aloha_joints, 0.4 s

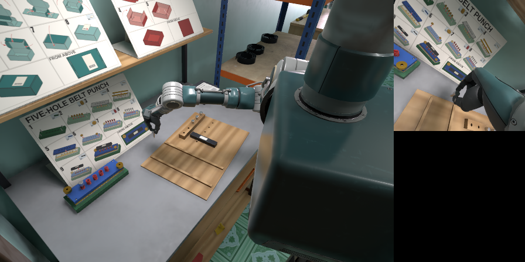R joints 3 54 -12 110 26 -69 48, 496 -355 133, 0 0 -100, 93 -36 0, 4, tips 15 32 124, 16 58 125, 7 45 63, -10 43 56, -22 42 51. Torso joints 814. Base. Camera 141 265 736, 20 -73 -66, -96 -29 3
[0.058, 0.944, -0.218, 1.915, 0.462, -1.204, 0.840, 0.04, 0.015, 0.032, 0.124, 0.016, 0.058, 0.125, 0.007, 0.045, 0.063, -0.010, 0.043, 0.056, -0.022, 0.042, 0.051, 0.814, 0.000, 0.000, 0.000]

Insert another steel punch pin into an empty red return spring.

[0.317, 0.710, -0.411, 1.867, 0.298, -1.397, 0.864, 0.00, 0.017, 0.045, 0.120, 0.018, 0.045, 0.120, 0.007, 0.045, 0.063, -0.010, 0.043, 0.056, -0.022, 0.042, 0.051, 0.814, 0.000, 0.000, 0.000]
